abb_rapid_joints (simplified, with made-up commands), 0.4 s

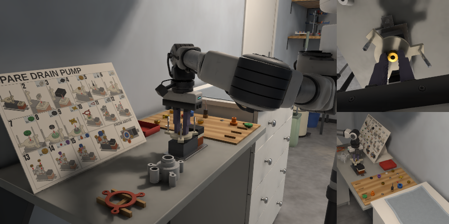R joints -68 100 80 127 76 92 47, 614 17 80, 1 0 -100, 95 -30 1, 19. Torso joints 613. Base. Camera 419 858 363, 26 -93 -26, -96 -27 1
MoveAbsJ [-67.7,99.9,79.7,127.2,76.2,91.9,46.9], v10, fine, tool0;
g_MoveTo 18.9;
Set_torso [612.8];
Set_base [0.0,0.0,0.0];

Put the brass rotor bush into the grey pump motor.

MoveAbsJ [-67.6,99.6,80.4,127.2,76.8,91.6,46.9], v10, fine, tool0;
g_MoveTo 33.9;
